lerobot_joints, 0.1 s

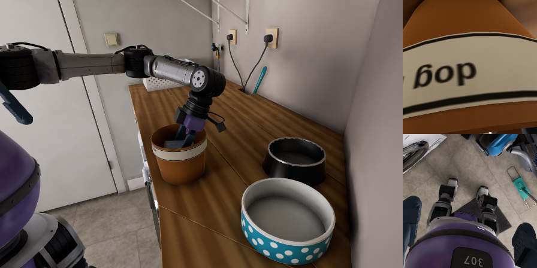R joints 110 2 -81 90 -70 99 -89, 371 63 276, 0 0 -100, 0 -100 0, 100. L joints 76 65 -81 83 110 -98 -115, 445 403 68, -32 -33 -89, 72 -70 0, 56. Torso joints 290. Camera 791 -15 398, -48 75 -46, 86 51 -6
{"right_j1.pos": 110.2, "right_j2.pos": 2.0, "right_j3.pos": -81.0, "right_j4.pos": 89.9, "right_j5.pos": -69.6, "right_j6.pos": 99.1, "right_j7.pos": -88.8, "right_grip.pos": 100, "left_j1.pos": 76.3, "left_j2.pos": 65.2, "left_j3.pos": -80.7, "left_j4.pos": 83.3, "left_j5.pos": 109.6, "left_j6.pos": -98.5, "left_j7.pos": -115.4, "left_grip.pos": 56, "t1.pos": 289.8}

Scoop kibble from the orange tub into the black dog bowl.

{"right_j1.pos": 110.2, "right_j2.pos": 1.9, "right_j3.pos": -81.0, "right_j4.pos": 89.7, "right_j5.pos": -69.6, "right_j6.pos": 99.2, "right_j7.pos": -88.9, "right_grip.pos": 100, "left_j1.pos": 76.5, "left_j2.pos": 65.0, "left_j3.pos": -80.8, "left_j4.pos": 82.5, "left_j5.pos": 107.6, "left_j6.pos": -97.8, "left_j7.pos": -116.2, "left_grip.pos": 50, "t1.pos": 289.6}
